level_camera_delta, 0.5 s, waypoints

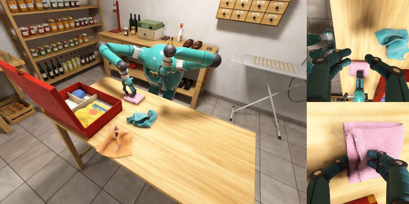R -150 690 935, 21 97 -12, 83 -24 -50, 37, tips 0 -27 146, 12 27 147, -12 28 147. L 87 516 822, -8 100 5, -50 0 -87, 28, tips 0 23 145, 12 -22 147, -12 -22 146. Base. Camera 714, 3 63 78, 100 -5 0

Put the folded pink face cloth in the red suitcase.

R506500496496500494483t500509500i500491500m500491500 L500500500500500500501t500501500i500499500m500500500 B500500500
